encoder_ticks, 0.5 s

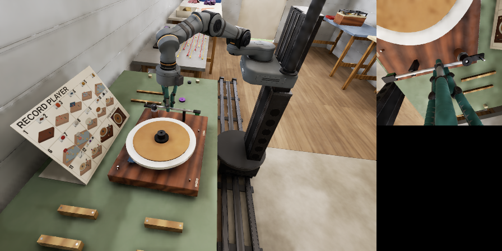R joints -15 -38 61 45 -26 88 -91, 518 438 119, 0 0 -100, 88 47 0, 14. Torso joints 743. Base. Camera 368 1161 651, 5 -75 -66, -99 -12 6
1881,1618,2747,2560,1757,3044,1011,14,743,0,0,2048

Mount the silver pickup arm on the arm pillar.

1888,1610,2755,2564,1765,3028,1019,0,743,0,0,2048
